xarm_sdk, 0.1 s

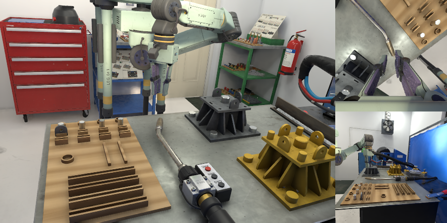R 539 -33 165, 2 0 -100, -70 -71 -1, 20. Base. Camera 1265 -314 432, -84 36 -40, 36 93 8
arm.set_servo_cartesian([538.6, -33.0, 165.1, -179.4, -0.9, -44.7])
arm.set_gripper_position(142)
base.move(0.0, 0.0, 0.0)

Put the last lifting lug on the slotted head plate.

arm.set_servo_cartesian([536.3, -90.0, 157.4, -179.9, -1.1, -53.2])
base.move(0.1, 0.0, 0.0)
